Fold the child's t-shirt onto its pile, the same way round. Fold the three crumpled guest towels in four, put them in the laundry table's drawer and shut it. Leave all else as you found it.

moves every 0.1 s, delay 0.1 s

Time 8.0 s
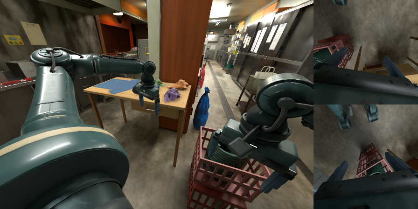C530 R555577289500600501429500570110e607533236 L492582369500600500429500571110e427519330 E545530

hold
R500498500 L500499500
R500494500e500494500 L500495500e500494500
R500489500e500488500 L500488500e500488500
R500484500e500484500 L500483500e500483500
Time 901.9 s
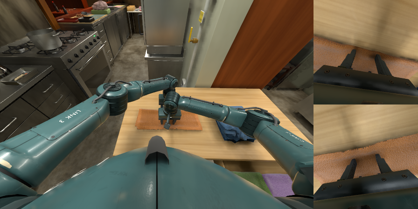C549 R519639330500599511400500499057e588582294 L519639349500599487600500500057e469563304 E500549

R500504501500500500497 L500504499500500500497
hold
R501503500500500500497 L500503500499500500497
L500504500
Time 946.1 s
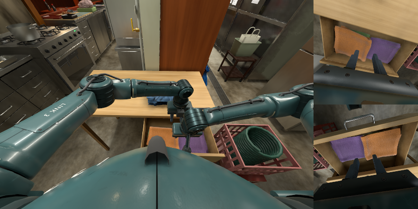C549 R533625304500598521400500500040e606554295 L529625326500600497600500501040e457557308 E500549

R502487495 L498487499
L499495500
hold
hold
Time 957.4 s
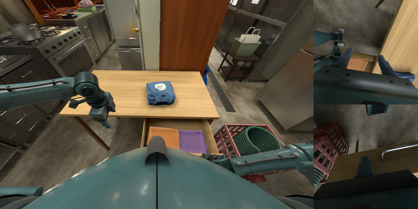C549 R561662284500595531400500499000e624570268 L448610317499600508500492600077e382548278 E500549

R500501509504500500500
R500501510505500500500
R500501514506500500500e498501503
R500501518507500500500e497501504
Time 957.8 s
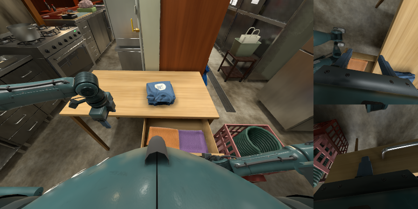C549 R561663286500593536400500500000e623570269 L448610317499600509500491600077e382548278 E500549

R500501519508500500500e497503503
R500501519509500500500
R500501519509500500500
R500500520509500500500
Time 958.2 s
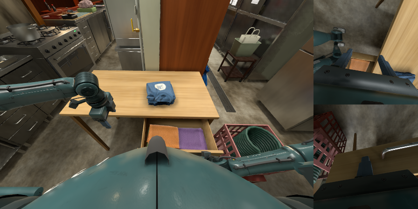C549 R561663290500589545400500500000e623572269 L448610317499600509500491600077e382548278 E500549

R500500521509500500500
R500500522509499500500
R500500522510500500500
R500501522510500500500
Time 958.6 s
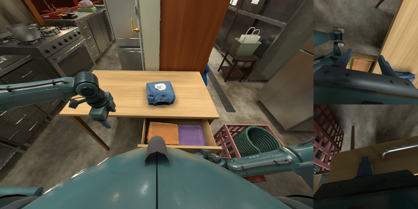C549 R561663296500584554400500499000e622574268 L448610317499600509500491600077e382548278 E500549

R500501523510500500500
R500500524510500500500
R500500524510500500500e494505505
R500500525511500500500e494505506
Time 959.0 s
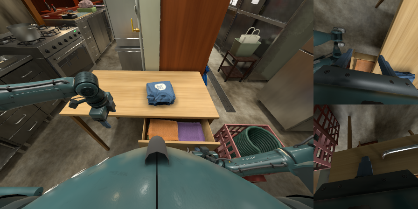C549 R561663303500577564400500500000e620576269 L448610317499600509500491600077e382548278 E500549

R500500525511500500500e494505505
R500500525510500500500
R500500525510500500500
R500500526510500500500
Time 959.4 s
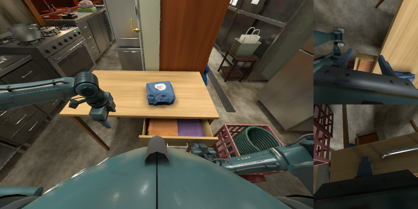C549 R561664310500567574400500500000e618579270 L448610317499600509500491600077e382548278 E500549

R500500526510499500500
R500500526510500500500
R500500526510500500500
R500500527509500500500e491506508
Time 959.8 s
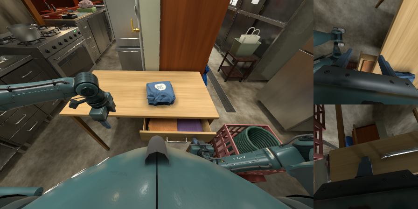C549 R561664318500556583400500500000e616582270 L448610317499600509500491600077e382548278 E500549

R499500526509500500500e491505509
R499500526509500500500
R500500526508500500500 L500500501
R500500526508500500500
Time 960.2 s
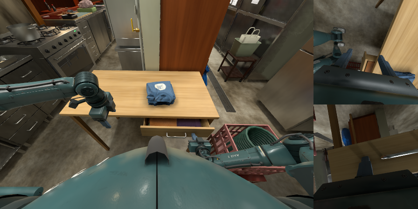C549 R561664326500546589400500500000e612584273 L448610317499600509500491600077e382548278 E500549

R500500526508500500500
R499500525507500500500
R499499524507499500500
R499499524507499501500e489504508
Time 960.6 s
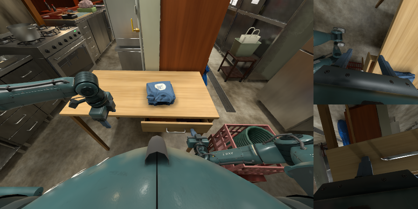C549 R562664334500536593400501500000e609587274 L448610317499600509500491600077e382548278 E500549

R499499524507500501500e488504509
R499499524506500500500
R499499522505500500500
R499499521505500500500
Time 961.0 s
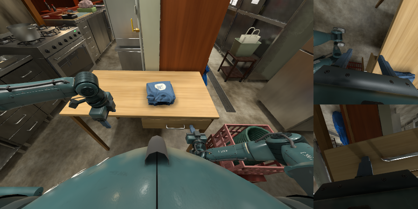C549 R562664342500527596400500500000e605589276 L448610317499600509500491600077e382548278 E500549

R499499520505500500500
R499499518504499500500
R499499513
R499499509501500500500
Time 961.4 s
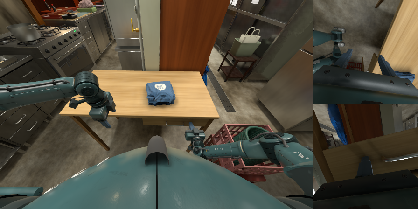C549 R562664347500521598400500499000e602591277 L448610317499600509500491600077e382548278 E500549

hold
hold
R499499508
R499499510
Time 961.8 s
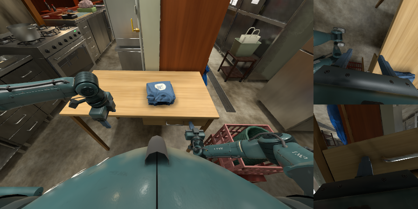C549 R562664347500521598400500500000e602591277 L448610317499600509500491600077e382548278 E500549

R499499511
R499499511
R499499511
R499499512
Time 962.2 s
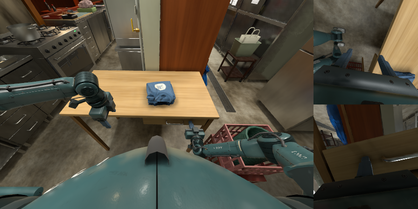C549 R562664349500521598400501500000e601591277 L448610317499600509500491600077e382548278 E500549

R499499512
R499499512
R499499511
R499499511
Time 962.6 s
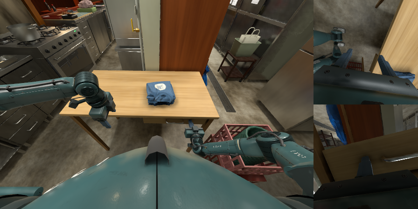C549 R562664351500521598400500500000e600591278 L448610317499600509500491600077e382548278 E500549

R499499512
R499499512
R499499511
R499499511
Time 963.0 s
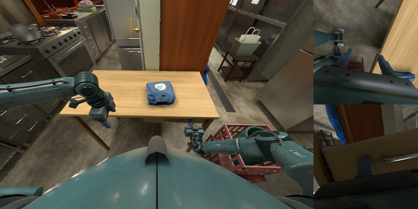C549 R562664353500521598400500500000e600591278 L448610317499600509500491600077e382548278 E500549

R499499512
R499499514
R500501501
R499500501
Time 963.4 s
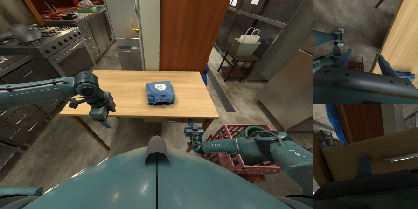C549 R562664353500520598400500500000e600592278 L448610317499600509500491600077e382548278 E500549

R499500501
hold
hold
hold
R499498491499500500500
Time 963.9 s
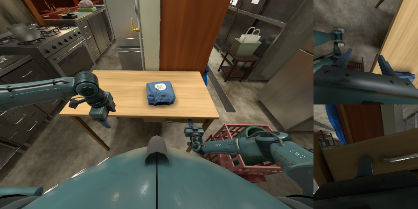C549 R562664353500521598400500500000e600592278 L448610317499600508500492600077e382548278 E500549

R499498480497500500510
R500499473495500500507
R500498471495500500507e514493493
R500497470494500500500e514492494
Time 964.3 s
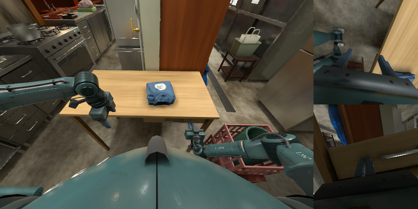C549 R562663344500526597400500500006e606589275 L448610317499600508500492600077e382548278 E500549

R500496471493499500511e516490492
R500492471490500501500e519486492
R500487470486500500515e521481492
R500482472485500500500e523476492
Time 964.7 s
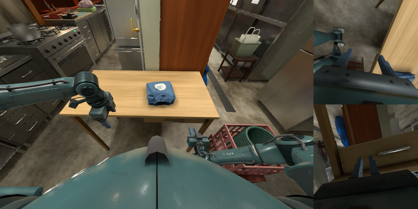C549 R561660330499539592400500500023e614583271 L448610317499600508500492600077e382548278 E500549

R501477475485500500516e522474493
R501475478484500500500e520473494
R500473482484500500512
R500473487484500500500
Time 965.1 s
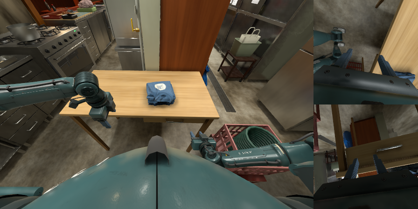C549 R562650319499560580400500499048e623571268 L448610317499600508500492600077e382548278 E500549

R500474491484500500508
R500473493484500500500
R501473493485500500507
R502473494486500500500
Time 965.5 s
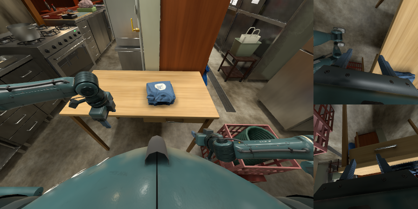C549 R562638315499578563400500499065e628560266 L448610317499600508500492600077e382548278 E500549

R502474496486500499505e506477500
R502475497487500499500e503479502
R502477497488500500504e501482501
R501480498490500500500
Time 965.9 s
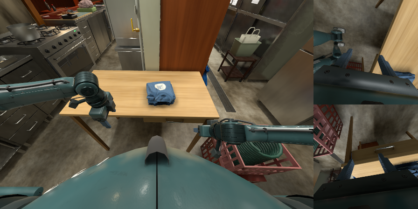C549 R563626313500588547400500499076e630551266 L448610317499600508500492600077e382548278 E500549

R501483499492500500500
R501490500495501500500
hold
hold
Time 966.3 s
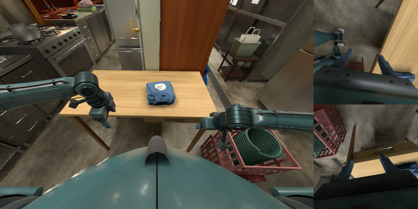C549 R563620313500593538400500499077e630548266 L448610317499600508500492600077e382548278 E500549

hold
hold
hold
hold
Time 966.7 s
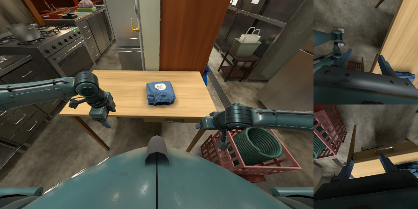C549 R563620313500593538400500500077e630548266 L448610317499600508500492600077e382548278 E500549

hold
hold
hold
hold
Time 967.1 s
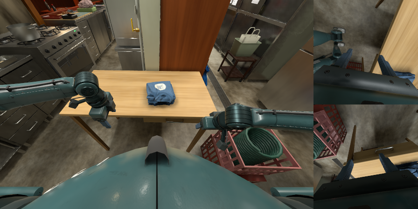C549 R563620313500593538400500500077e630548266 L448610317499600508500492600077e382548278 E500549

done
